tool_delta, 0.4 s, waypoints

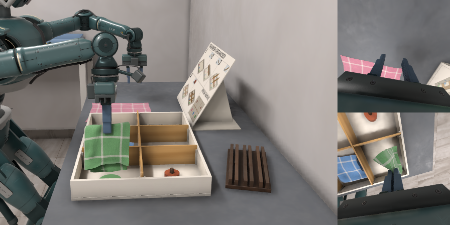R -148 355 919, 2 99 -13, 9 -13 -99, 3. L -148 435 1739, 0 100 1, 99 0 10, 43. Base. Camera 1321, 1 32 95, 100 -2 0

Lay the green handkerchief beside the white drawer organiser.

R502503555485500500497 L500500500500500500500 B500500500
